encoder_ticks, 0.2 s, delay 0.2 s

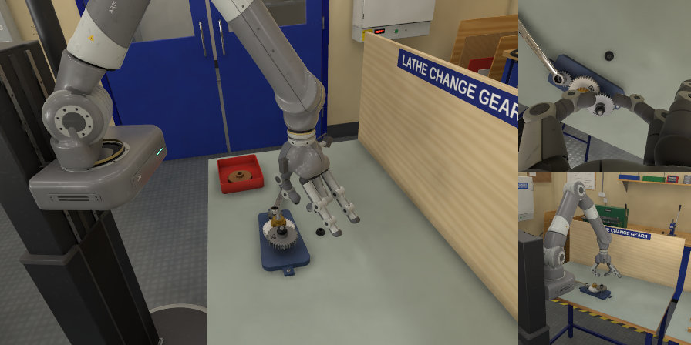R joints -21 31 -19 119 8 38 22, 523 39 113, 0 0 -100, 74 -67 0, 26, tips 0 -26 157, 30 124 157, 0 23 160, -30 123 158. Torso joints 860. Base. Camera 544 -642 619, -15 85 -51, 99 12 -9
1806,2398,1832,3401,2138,2482,2302,26,0,-26,157,30,124,157,0,23,160,-30,123,158,860,0,0,2048

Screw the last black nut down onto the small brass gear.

1909,2401,1969,3368,2007,2486,1904,26,0,-26,157,30,125,157,0,23,160,-30,125,157,860,0,0,2048
